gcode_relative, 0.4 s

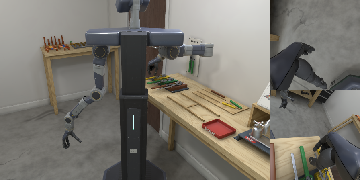R 411 -129 959, 0 -1 -100, 19 98 -1, 9, tips 15 29 124, 15 64 125, 6 44 74, -10 40 66, -21 39 59. L 107 468 496, -9 -47 -88, -15 -87 48, 96, tips 15 12 123, 21 -106 124, 4 -106 125, -13 -107 122, -28 -104 102. Base. Camera -1357 -45 1612, 91 3 -41, 3 -100 0

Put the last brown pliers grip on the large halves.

T1 G91 G1 X5.4 Y-12.9 Z-0.2 A0.0 B0.2 C-32.0 S10.4
T1 M100 (little) -0.3 1.0 0.1
